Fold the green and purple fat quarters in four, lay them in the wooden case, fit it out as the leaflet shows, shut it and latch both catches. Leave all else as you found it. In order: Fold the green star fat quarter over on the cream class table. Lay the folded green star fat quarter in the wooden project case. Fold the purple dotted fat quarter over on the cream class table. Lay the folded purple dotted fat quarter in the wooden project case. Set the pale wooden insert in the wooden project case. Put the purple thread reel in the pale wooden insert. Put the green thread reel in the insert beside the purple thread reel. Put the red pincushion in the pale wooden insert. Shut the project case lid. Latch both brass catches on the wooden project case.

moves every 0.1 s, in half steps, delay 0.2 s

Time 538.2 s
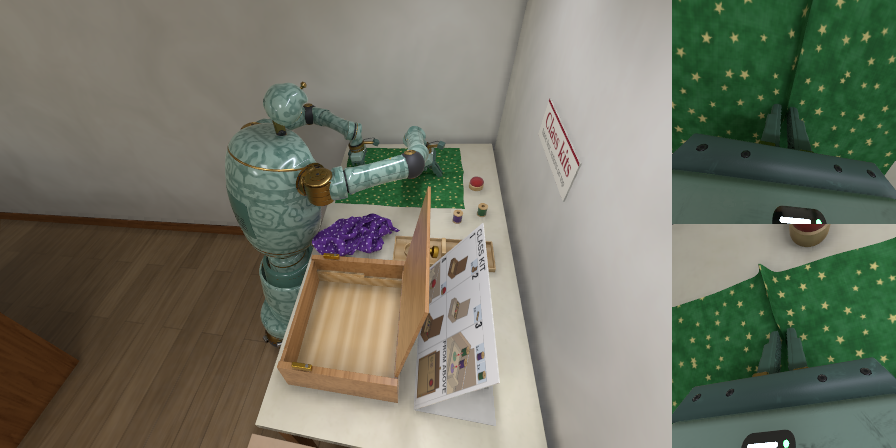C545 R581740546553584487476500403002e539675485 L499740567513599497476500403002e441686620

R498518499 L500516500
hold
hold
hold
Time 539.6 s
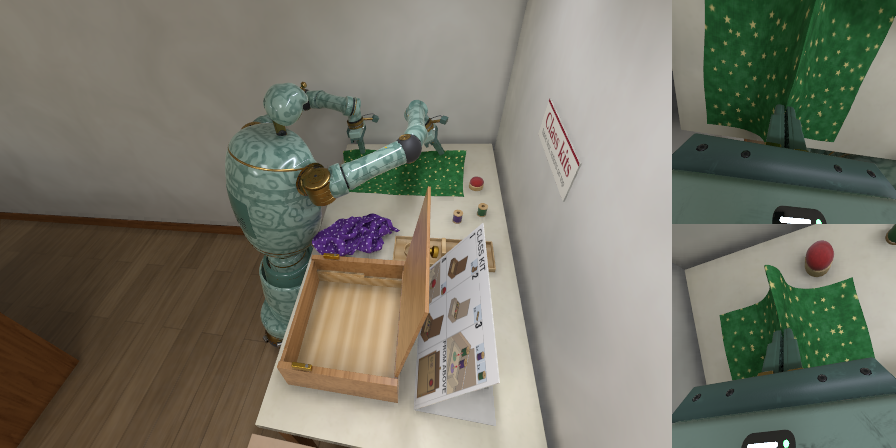C545 R583711554551585488477500403002e535658492 L501711575514599496477500403002e438664623

R505404523 L505402523
R503404522 L503404522
R503410522 L504410520
R502442513 L502444513
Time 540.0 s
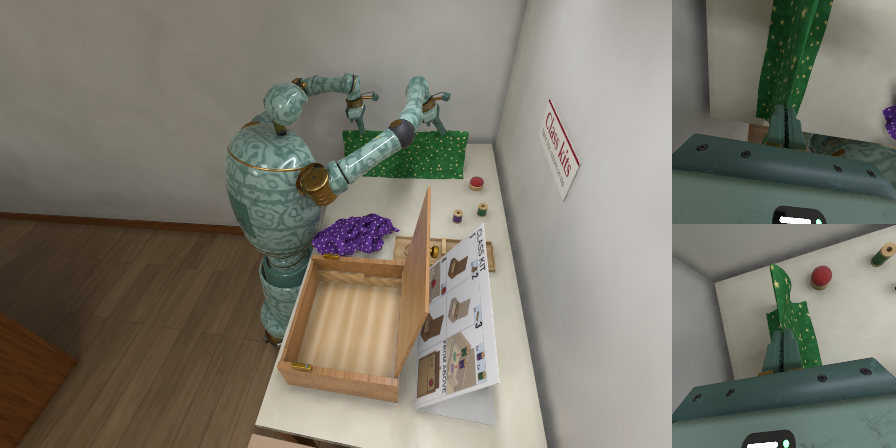C545 R585690559551585488477500403002e529649500 L502690580514599496477500403002e436651621

R501480504 L501480504
hold
hold
hold
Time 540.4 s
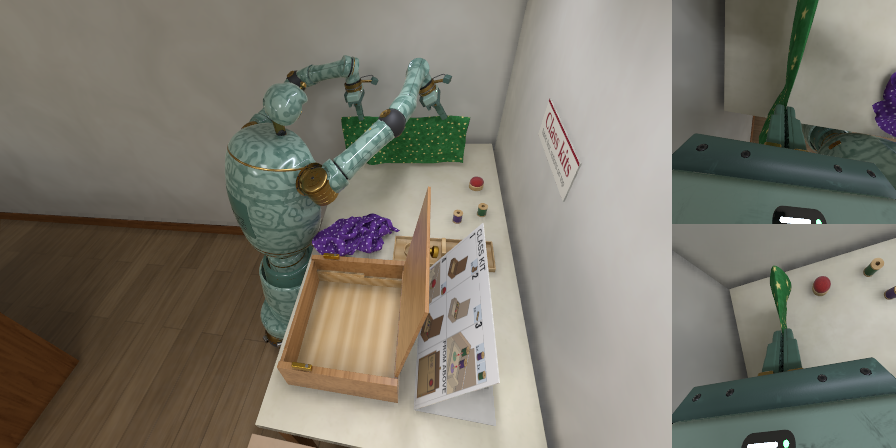C545 R585680561551585488476500403002e525646504 L502681582514599496477500403002e435647619

R498498499
hold
hold
L497500501
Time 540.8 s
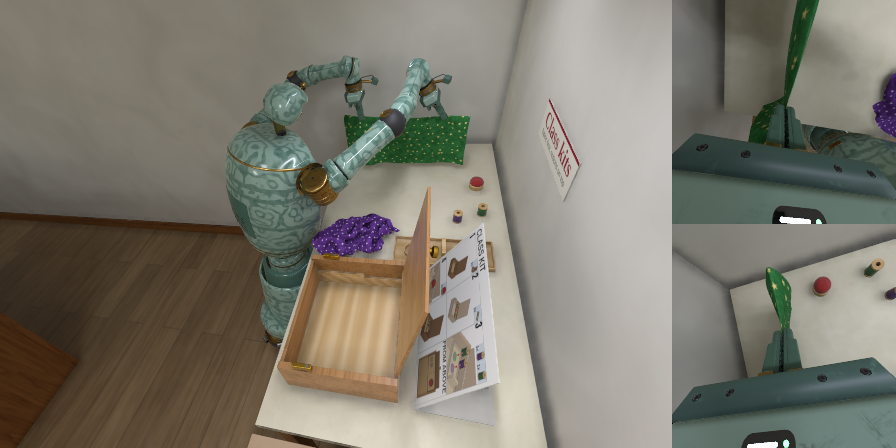C545 R585680561551585488476500403002e525646504 L502681582514599497477500403002e435647619

hold
hold
hold
hold
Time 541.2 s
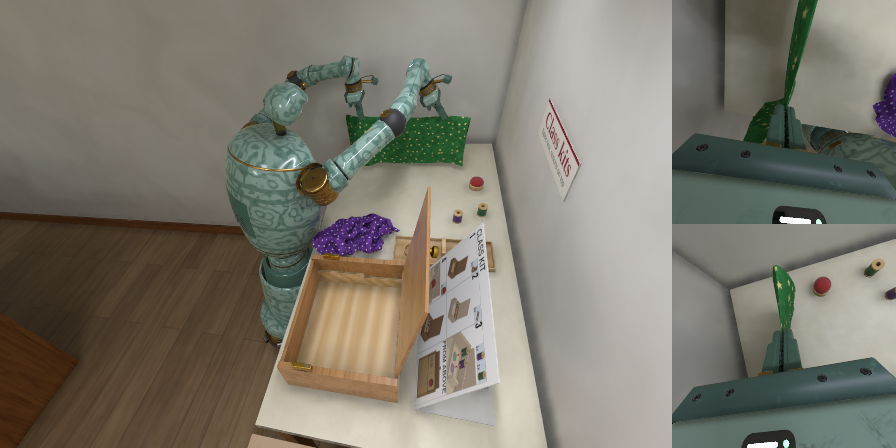C545 R585680561551585488476500403002e525646504 L502681582514599497477500403002e435647620

R495524477 L494526475
R489552452 L487554451
R488566437 L487566439e519536500
R484566435 L485564438e523536495
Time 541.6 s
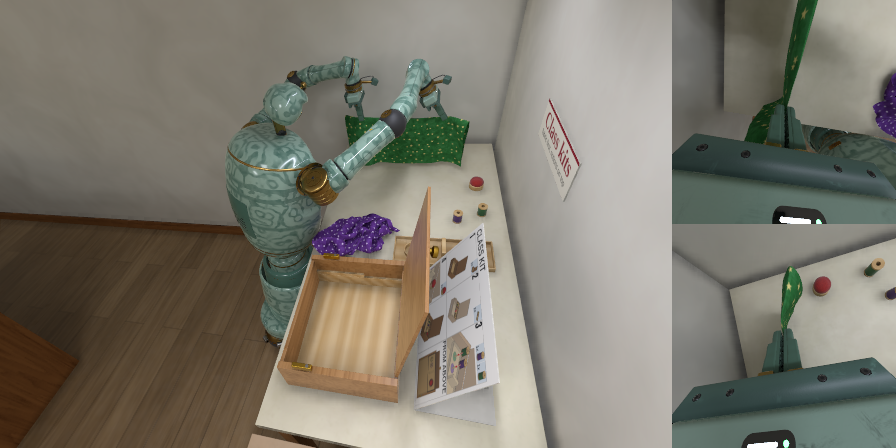C545 R584684559552585488477500403002e530647496 L501685579514599496477500403002e436649620

R482566437 L484564437
R482564435 L482564435
R484568431 L483568433
R485568432 L483568433
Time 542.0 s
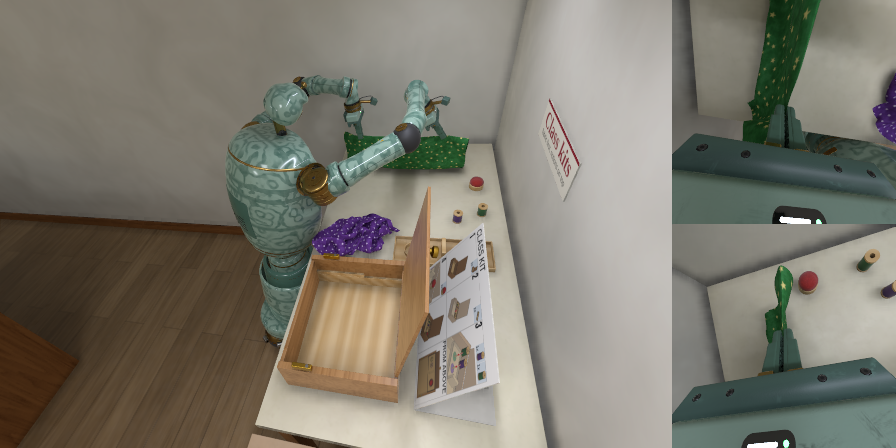C545 R581698546552585488477501403002e536652479 L498699566514599497477500403002e441656618

R485568433 L482566435
R483566433 L482564435e533538473
R483568433 L483566433e534542467
R483568433 L483566433e534540463
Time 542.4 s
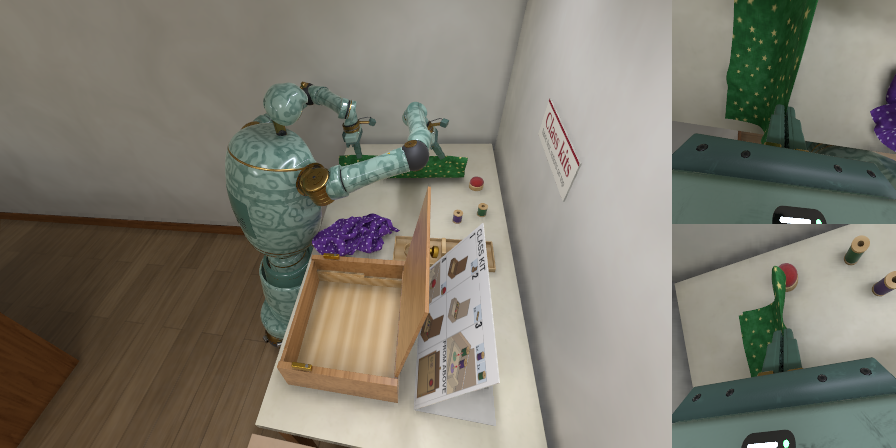C545 R578711533551585488477501403002e539657468 L496711554514599497477500403002e446661614

R484564435498500499500 L482562435e532536462
R485560438 L484560437
R487556440 L484558442
R487550445 L487550447
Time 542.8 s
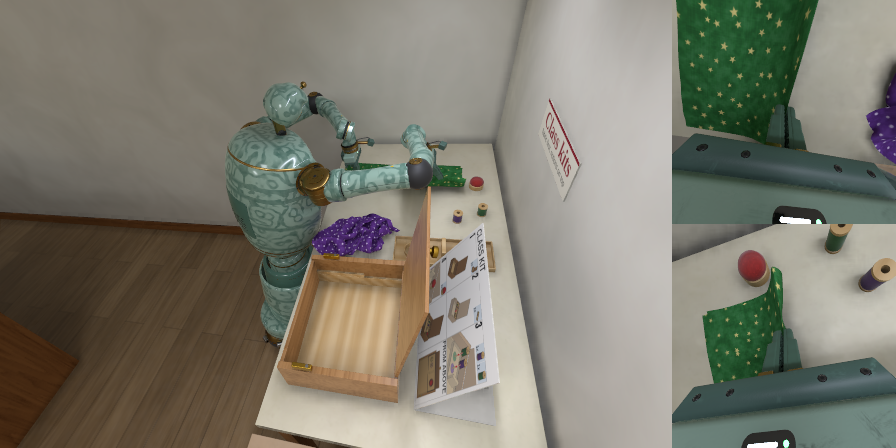C545 R574727517551585488477500403002e539666452 L492727538514599497477500403002e455671604

R486544449 L486544449
R489534458 L489534458
R494520475 L491518476
hold
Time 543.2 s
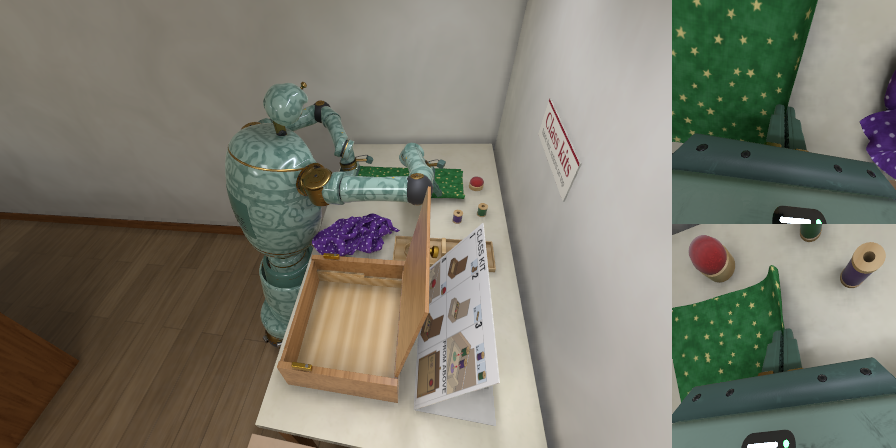C545 R572736507551585488477500403002e537670444 L489737528514599497477500403002e459675598

hold
L500500500
hold
hold
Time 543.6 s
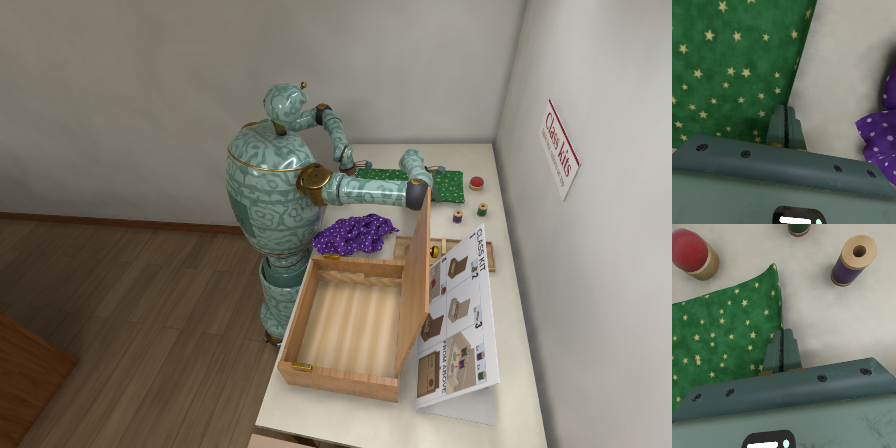C545 R571739504551585488477500403002e536671442 L488739525514599496477500403002e460677595

R500500500
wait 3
R500498500500500500527 L498498499500500500527
hold
hold
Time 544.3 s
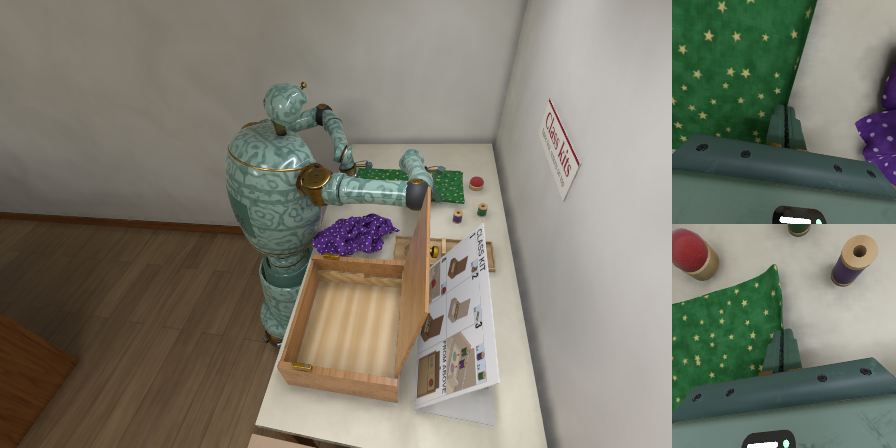C545 R571739504551585488477500403008e536671442 L489739525514599496477500403002e460677595

hold
R498480499500500500507 L499480502500500500507
R497446501500502500500 L501446504500502500500
R487426513504508501507 L503428516502508501507e491458514
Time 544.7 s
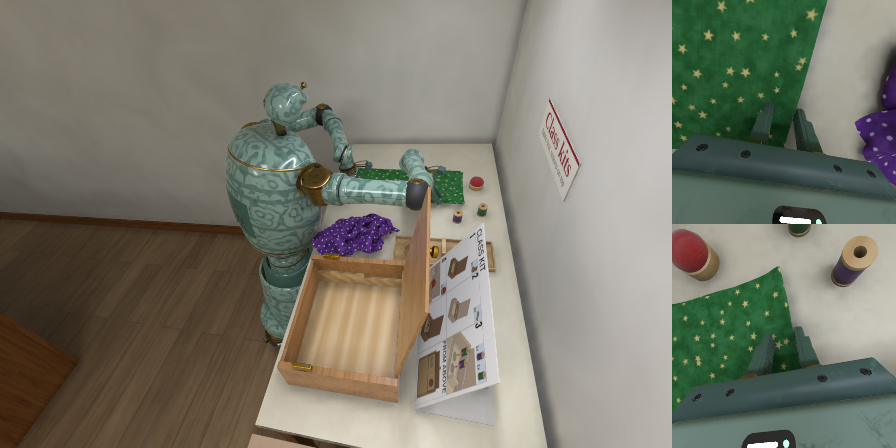C545 R571739504551585488477500403029e536671442 L488739525514599496477500403029e460677595

R470432526506516506500 L508432532502516501500
R456446542509524510508 L516446552501524503507
R444460553513532513500 L522458571503532503500
R434468564514538515507 L525468582505538504508
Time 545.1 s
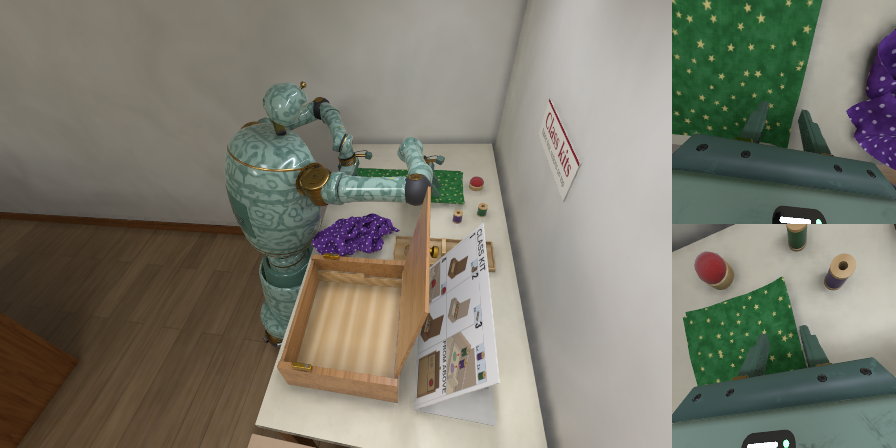C545 R569726507549586487471502404043e536666443 L489727528513599496471500404043e458669598

R423474571515542518500 L528474592505544504500
R419478576517544519507 L530478597505546504507e470520545
R419480576519546519500 L530480597505546504500e472522537
R418480578518546521508 L530478597505546504508e477516530
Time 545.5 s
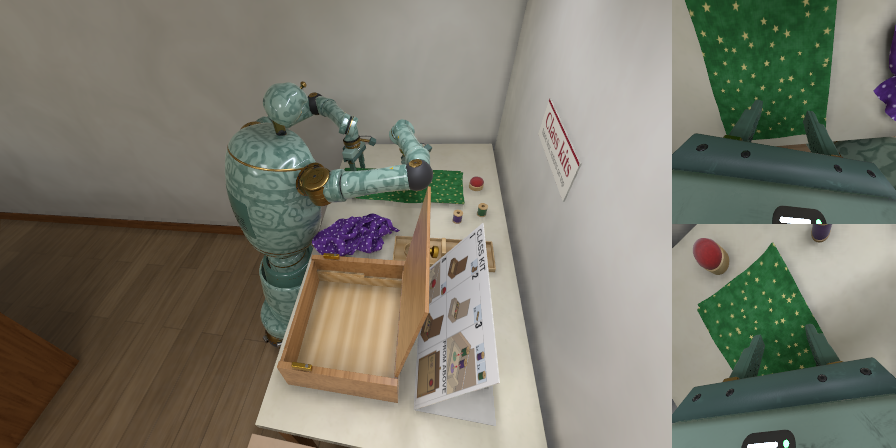C545 R553719522534593485443507418066e539663460 L496719548509599495443501418066e450670611

R420478578516546520500 L529478599507548504500
R420480578517546518507 L529480599507548504507
R420480580519546519500 L531478600505546504500
R420478580519546519508 L530478597506546502507
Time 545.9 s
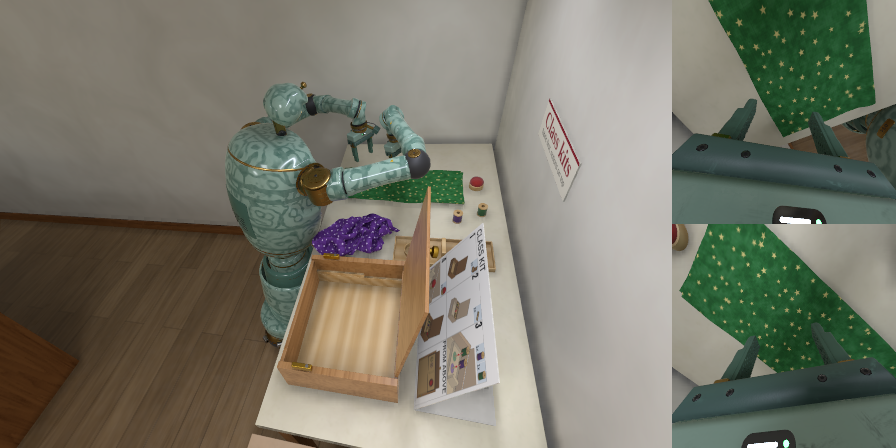C545 R537714538517598488418507443081e540665475 L502714569504600496418501443081e445673617

R420478580519546519500 L529478599506546502500
R436484563514536515500 L524484578506538502500
R471492530508518507500 L511492536
hold
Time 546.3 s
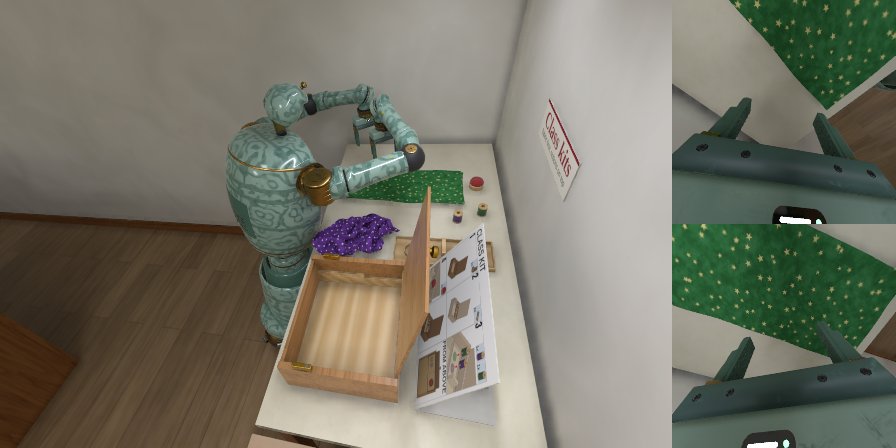C545 R522710553503600497405502470088e538669486 L508711588501600498405500470087e444673618

R501500498502500501500 L501498498503500499500
R498500499
hold
L499498497
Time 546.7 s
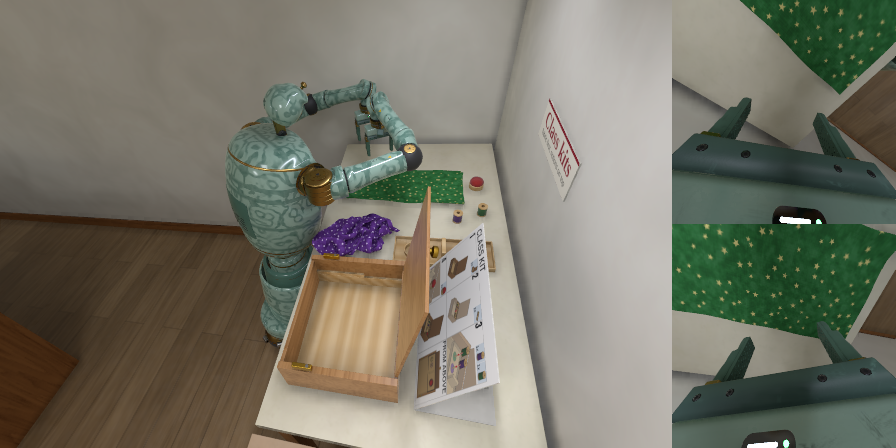C545 R518709557500600500403500478088e538671489 L509710592500600499403500478087e444673618

hold
L499496496
hold
L501498498
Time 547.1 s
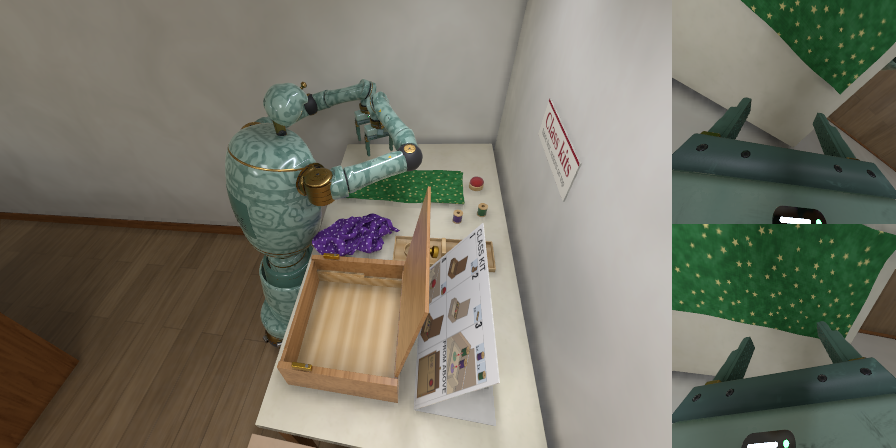C545 R518709557500600500403500477088e538671489 L509710592500600500403500477087e444673618

hold
hold
B500500499
B501502492
B501505479
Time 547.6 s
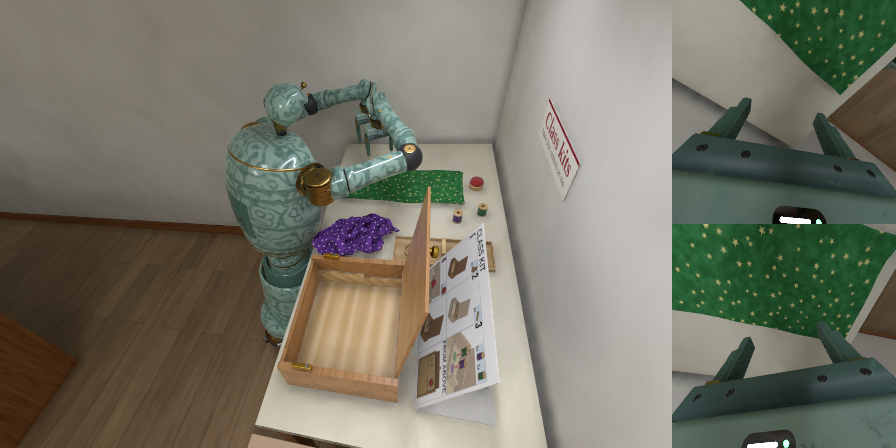C545 R518709557500600500403500478088e538671489 L509709592500600500403500477087e445673618

B502508463
B504511449
B505513439
B505515431
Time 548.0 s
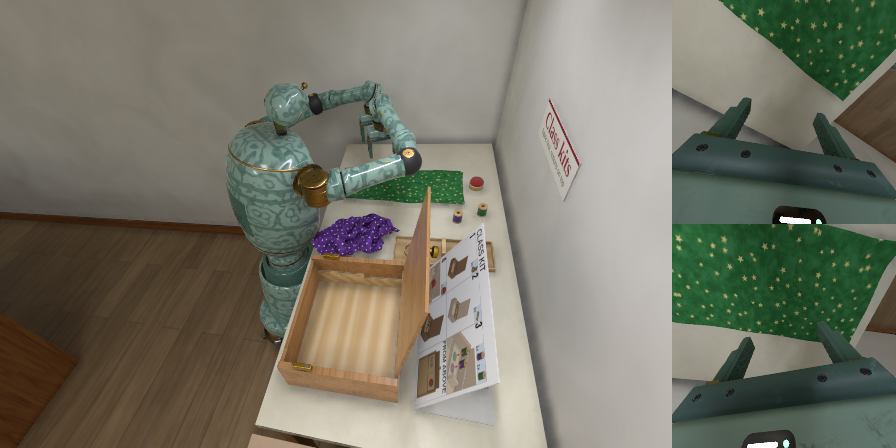C545 R522709548500600500401500487088e535671479 L517709584500600500401500487087e455673616

B506516427
B506516427
B505515432
B504513440
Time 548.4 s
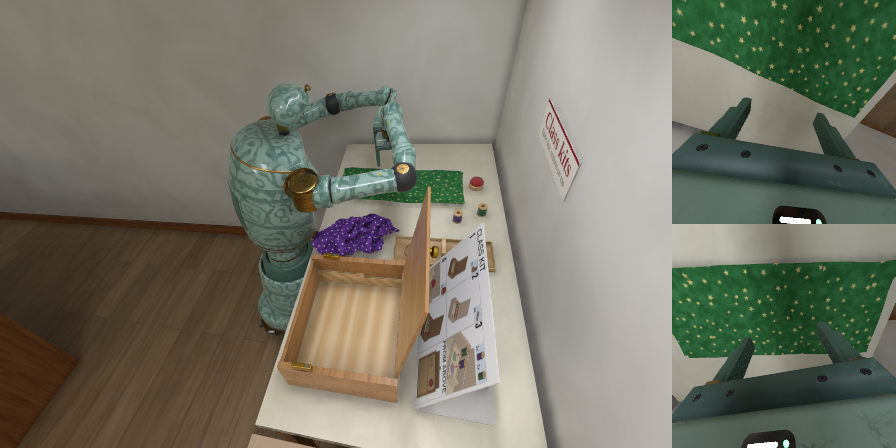C545 R528709532500600500400500506088e529671464 L529709567500600500400500505087e472673612

B504511450
B503508464
B501504480
hold
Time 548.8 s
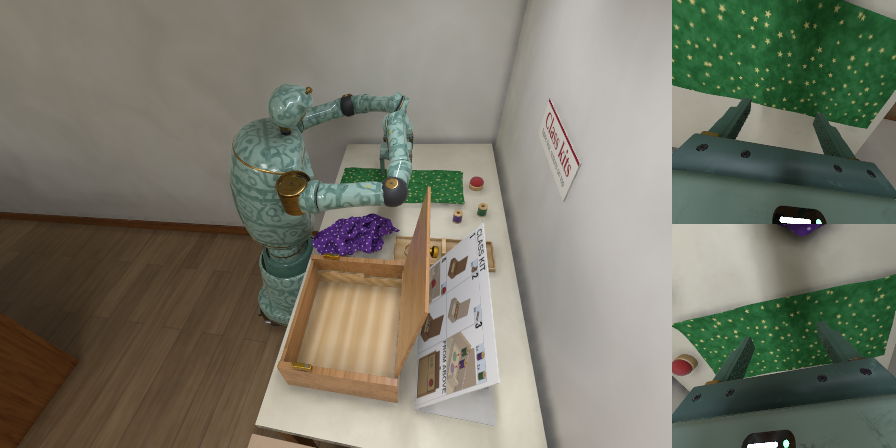C545 R530709515500600500403499523088e518671445 L538709550500600500403500523087e491673602

hold
hold
hold
hold
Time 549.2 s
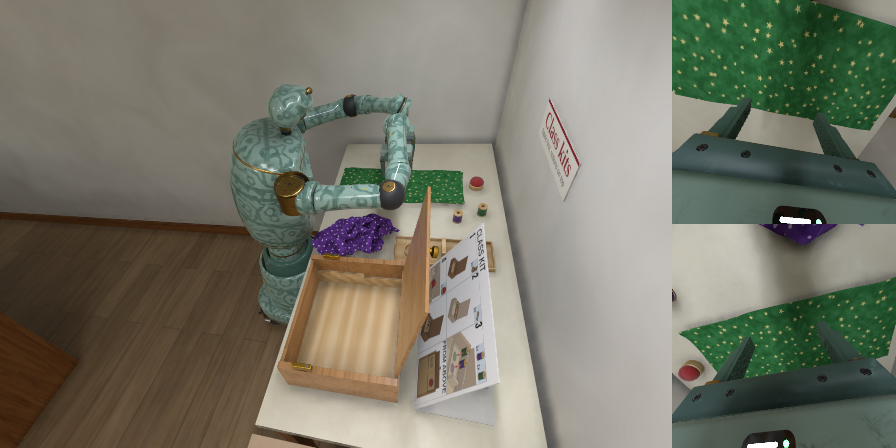C545 R530709514500600500403500524088e517671444 L538709548500600500403500524087e492673601

hold
R499530510 L499530508
R500562518 L500562516
R501578524500502500500 L503578522
R499576522 L503576520500502500500
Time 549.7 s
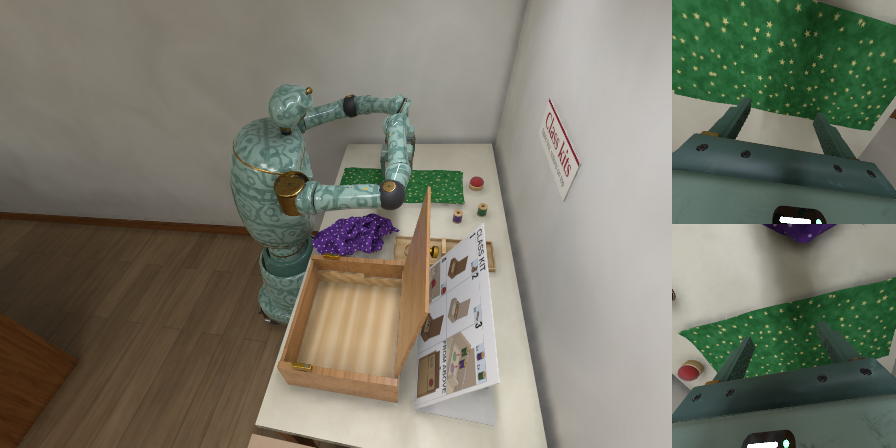C545 R530714515500600500403500524088e517675446 L538714549500600500403500524087e492678603

R497572521 L500572518
R500566518 L500566516
R500560516500500498500 L500558514
R500554512 L499552510e488544502
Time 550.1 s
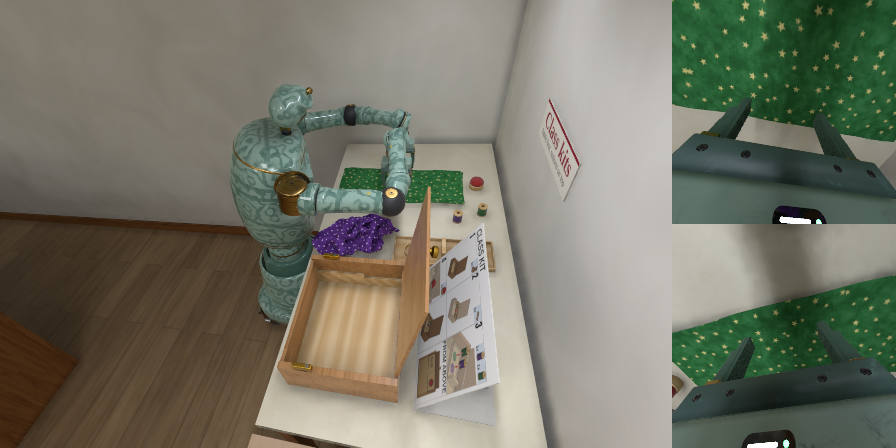C545 R530730520499600500403499525088e517685449 L539730554500600500403500525087e489690605

R499544506 L499542506
R498532502 L498534502
R498516500 L498518500
hold
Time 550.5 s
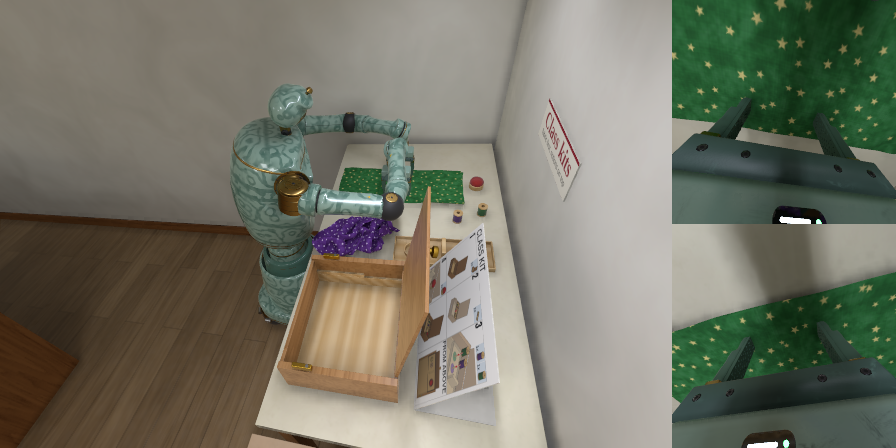C545 R530740522500600500403500525088e517690451 L539739556500600500403500525087e488696605

R500506500
hold
R500506500500500500490 L500510500500500500490
R500506500500500502490 L500510500500500500490
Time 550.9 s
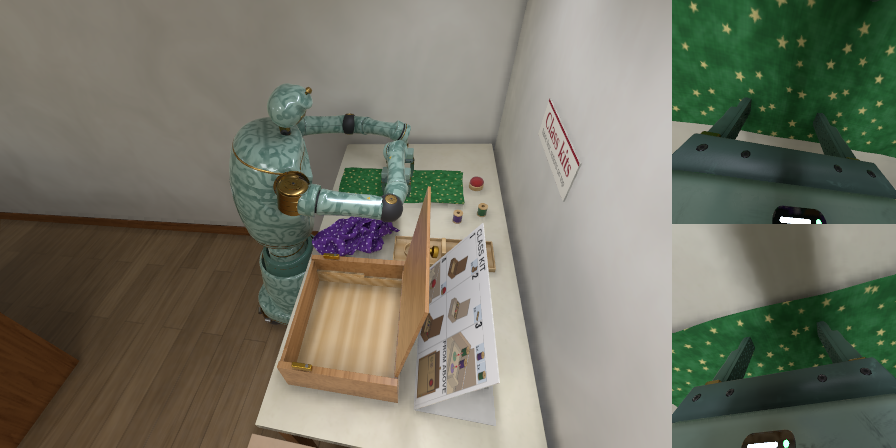C545 R530741522501600500403501525088e516691451 L539741556500600500403500525087e487697605

R500506500500500502490 L500510500500500500496
hold
R500506498500500500497 L500510500500500500497
hold
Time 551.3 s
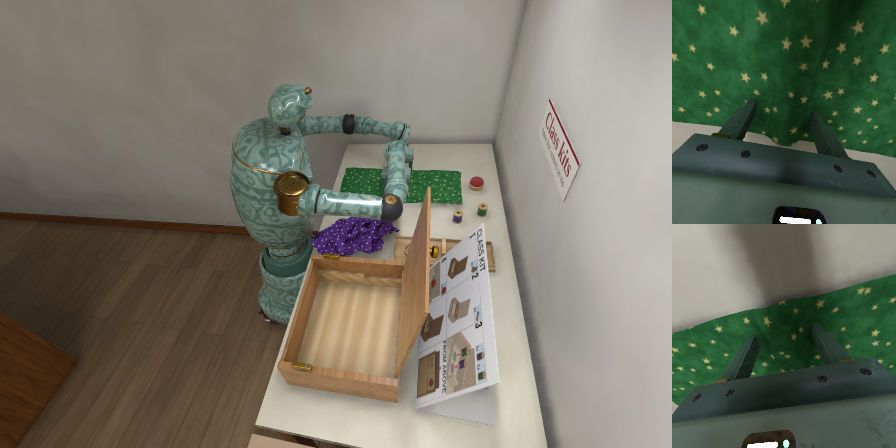C545 R530741522501600500403500525074e516691451 L539741556500600500403500525074e488697605

R500506500500500502490 L500510500500500500490
R500506500498500502490 L500510500500500500490
R500506500498500500497 L500510500500500500497
hold
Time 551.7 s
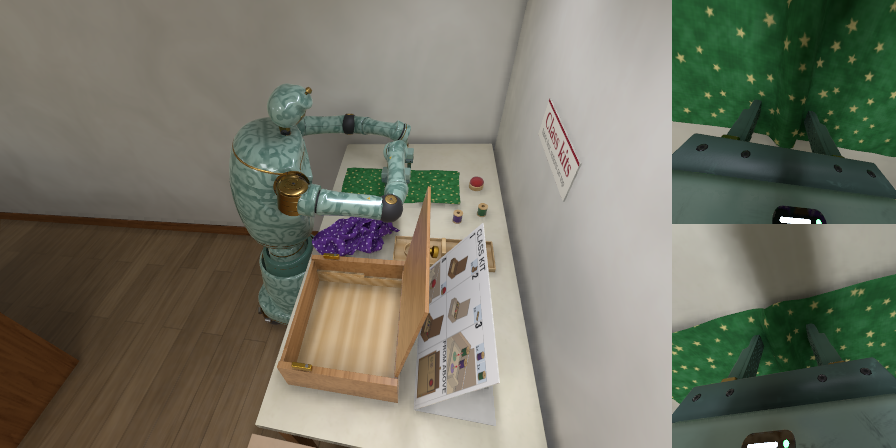C545 R530741522500600500403500525061e516691451 L539741556500600500403500525061e488697605

R500506498500500502490 L500510500500500500490
R500506498500500502490 L500510500500500500490
R500506498500500500496 L498510500500500500496
hold
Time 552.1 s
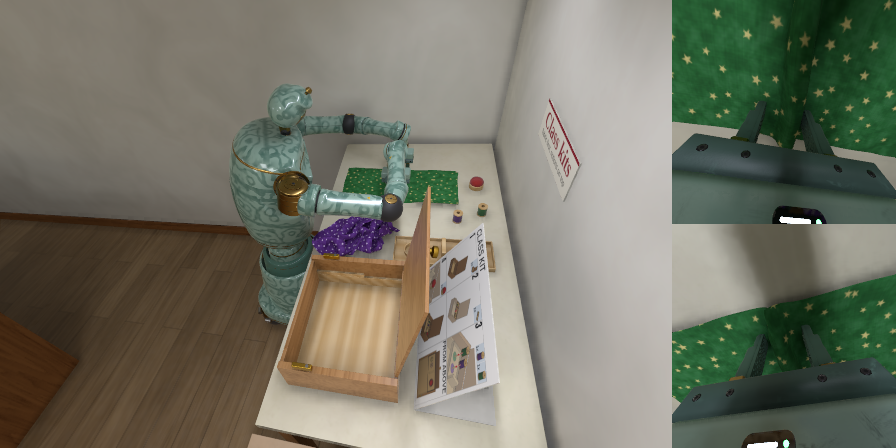C545 R530741522500600500403500525048e516691451 L539741556500600500403500525049e488697605

R500506500500500500497 L500510500500500500497
hold
R500506498500500502490 L500510500500500500490
R500506498500500502490 L500510500500500500490
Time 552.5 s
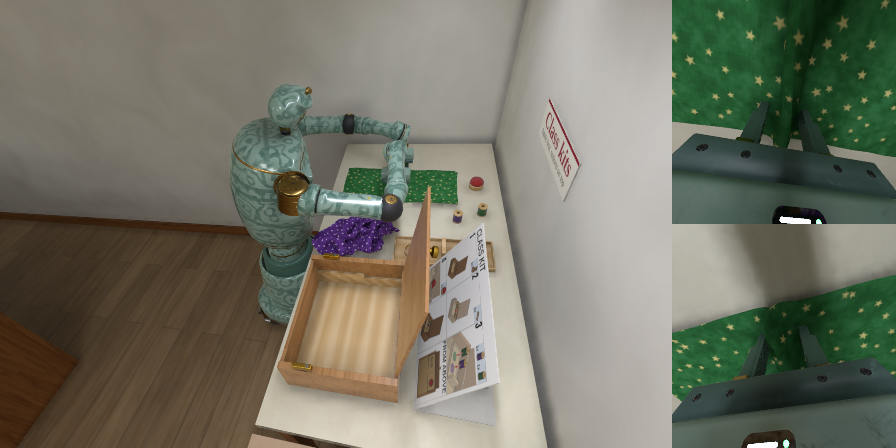C545 R530741522501600500403501525042e516691451 L539741555500600500403500525042e487697605

R500506498500500500497 L498510500500500502497
hold
hold
R500506500498502502490 L500510500500500500490
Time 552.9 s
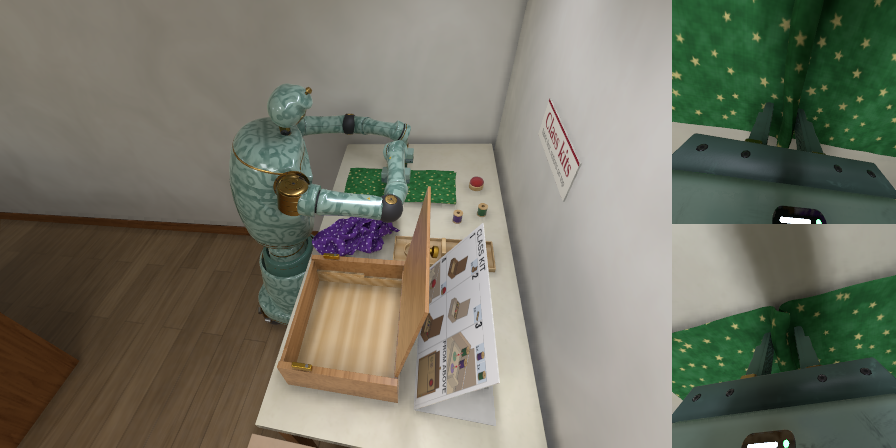C545 R530741522501600501403501524030e516691451 L539741555500600500403500525030e488697605

R500506498498502502490 L500510500500500500490
R500506498500500500495 L498510502500500500495
hold
hold
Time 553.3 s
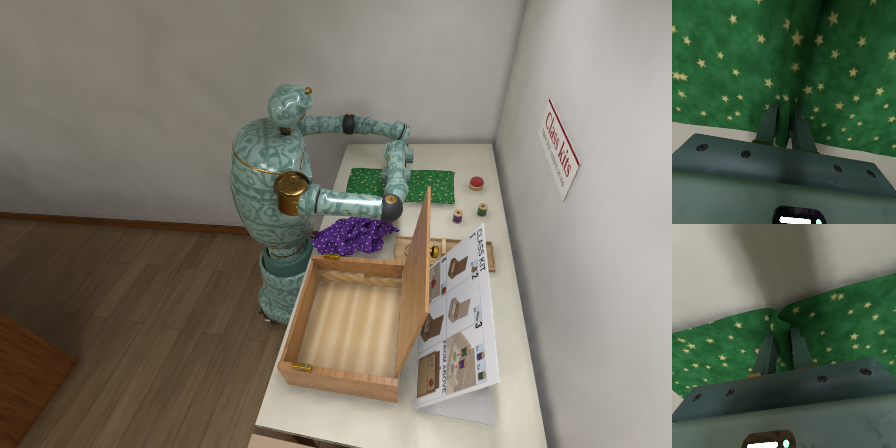C545 R530741522501600500403500525016e516691451 L539741555501600500403501525015e487697605

hold
R502508500498500502492 L498510502500500502492
R502508500498500502492 L498510502502500502492
R500506498500500500495 L500510502502500502495
hold
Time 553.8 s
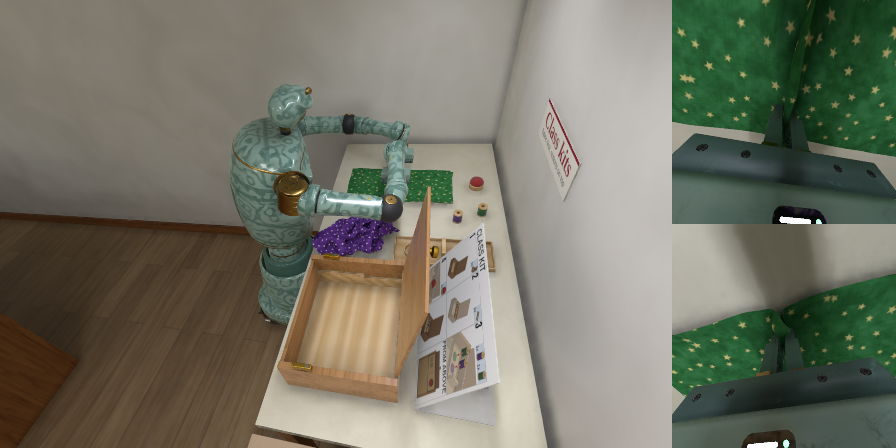C545 R530741522500600500403500525006e516691451 L539741555501600499403501525006e487697605

hold
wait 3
R500502498 L500506502
R500492498e496488503 L500494502e496482501
R500474498e490468503 L498478502e492458499
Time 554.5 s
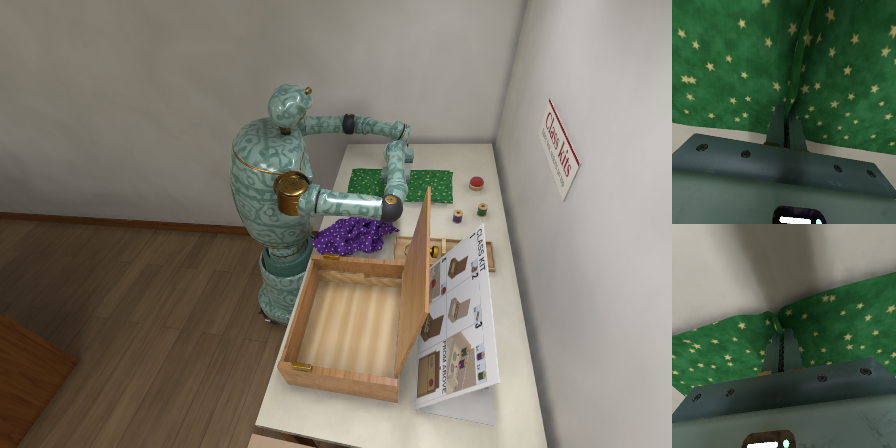C545 R530741522501600501403500525003e516691451 L539741555500600500403500525003e488697605

R498456498e484452504 L498456500500498498500e490440497
R496444499500500498500e484444504 L496444499e489434495
R498448500e484446504 L498446500500500498500e489438491
R500452500e484448504 L500452500e488444489
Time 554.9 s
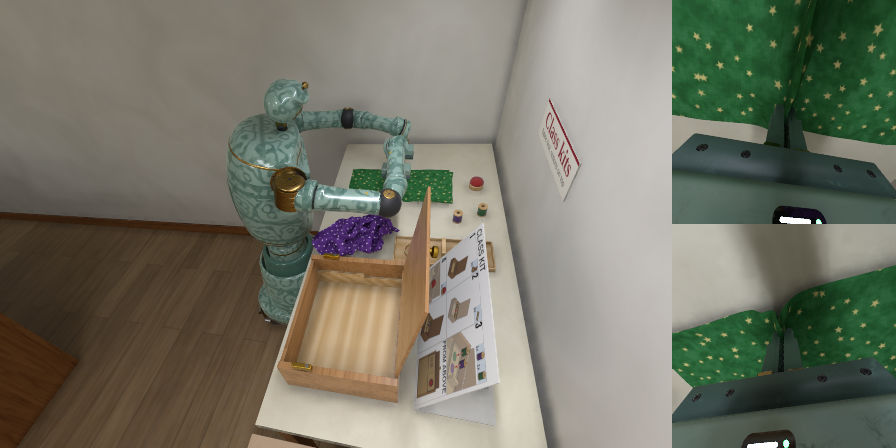C545 R530733522501600500403501525003e514682451 L539733555500600500403500524003e486686604

R498458500e484452502 L500456500e488450488
R498454498e486450502 L498454500e488450488
R498456498e486450504 L498456500e488452488
R500458500e486452504 L500458500e488452486
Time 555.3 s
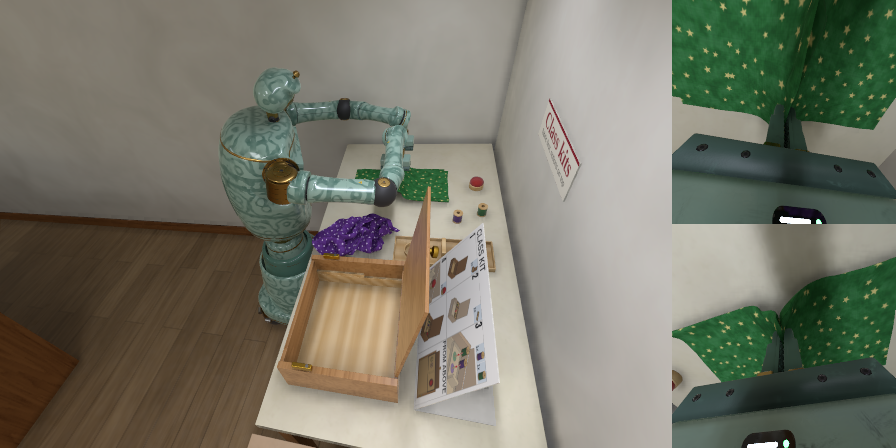C545 R530723522501600500403501525003e511671452 L539723556501600500403501525003e483674602

R500460500e486454504 L500460500e490454485
R500460500e486454504 L500460500e490456485
R498458500e486452504 L498458500e490456485
R498458500e487452506 L498458500500500500500e490458485
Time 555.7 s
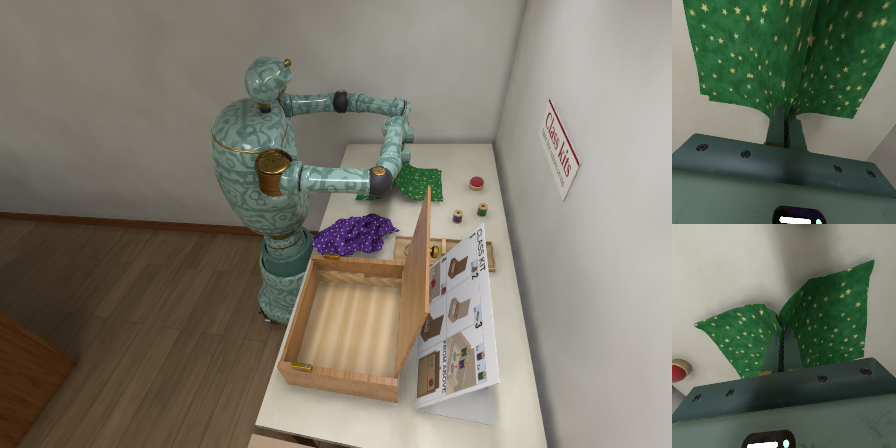C545 R530714522501600500403501525003e508661453 L539714556501600500403501525003e481664599

R500468498500500502500e487458506 L498468500e490464483
R500482500e488470504 L500482500e492476485
R500494500 L500494500500500500500
L500500500
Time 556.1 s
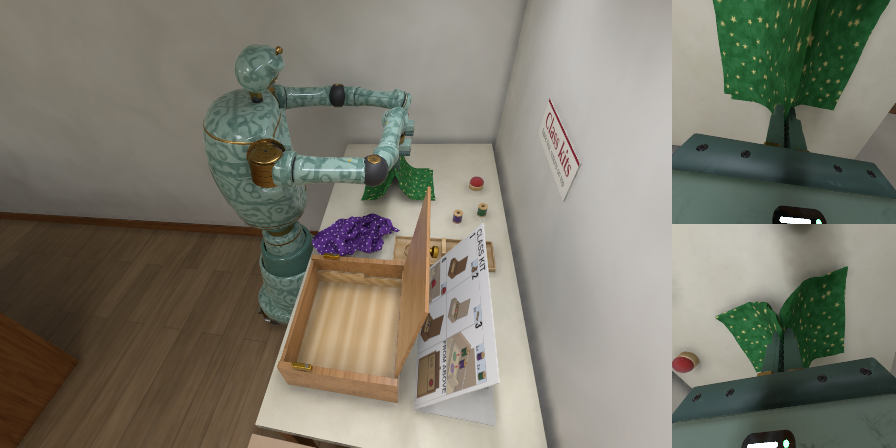C545 R530708522500600500403500525003e506654453 L539708556500600500403500525003e479658596

hold
hold
hold
hold
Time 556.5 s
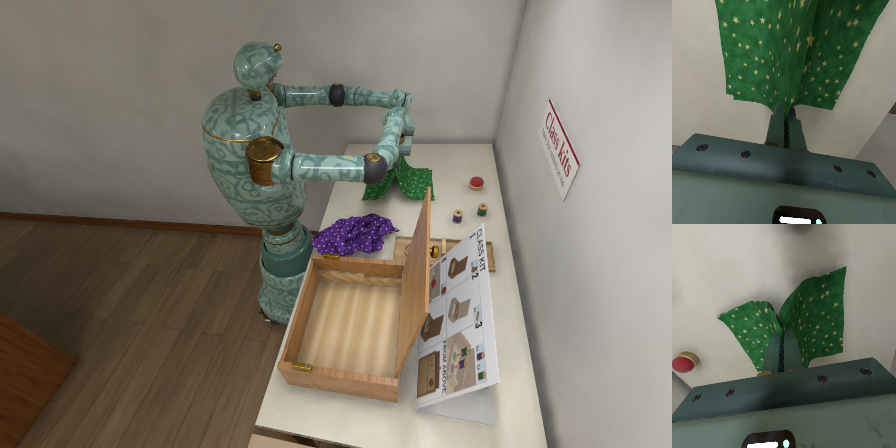C545 R531708522500600500403500525003e505652454 L539708556500600500403500525003e479657595

R500454500500498498500 L498454500500498500500
R502410500500494498500 L496410501500496498500
R500386498499490496500 L492384501499492496500
R502390498497488496500 L488388502499488496500
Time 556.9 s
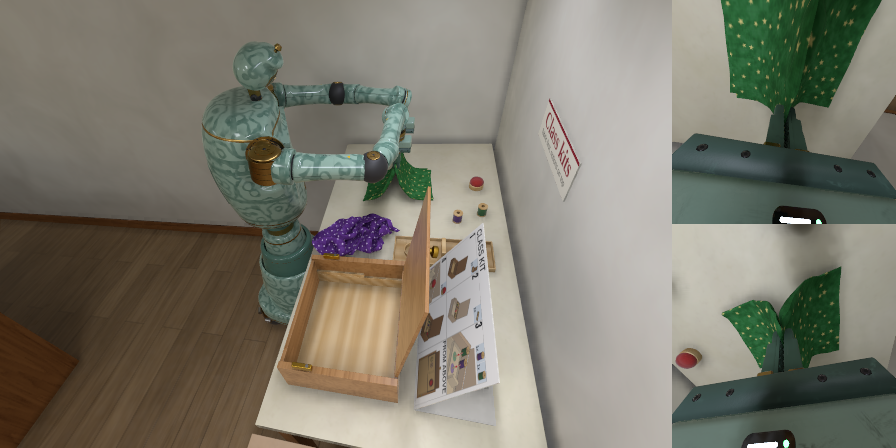C545 R531699522501600500403501523003e506647453 L539699556501600500403501524003e479652597

R501394496497486496500 L486394500499486496500
R497400494497484494500 L480398499499484496500
R483410490499484494500 L465408493499484496500
R466422487499484494500 L448420487499484496500
